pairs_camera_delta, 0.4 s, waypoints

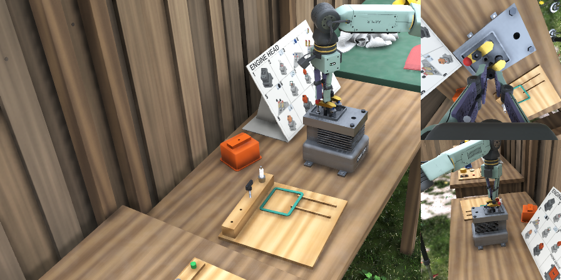R 347 -139 1654, 11 82 56, 35 50 -80, 14. Base. Camera 1088, -11 -82 -56

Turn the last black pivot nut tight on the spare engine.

position x=+0 y=+1 z=+1 rotation rx=+6.1 ry=+45.8 rz=+31.1 grip=-14 | base forward=+0 left=+0 turn_left=+0.0
